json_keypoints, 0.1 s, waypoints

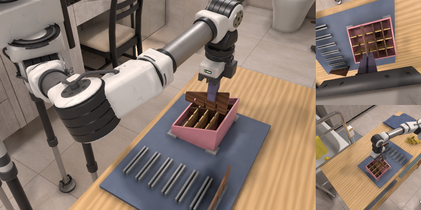R 628 232 149, 0 0 -100, -9 100 0, 3. Camera 886 -353 640, -46 61 -64, 80 60 0
{"arm": {"points": [628.0, 231.8, 269.2, 629.4, 220.5, 149.2, 627.5, 243.2, 149.2]}}

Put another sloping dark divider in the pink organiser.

{"arm": {"points": [628.8, 231.8, 249.5, 629.6, 222.1, 129.4, 628.0, 242.0, 129.5]}}
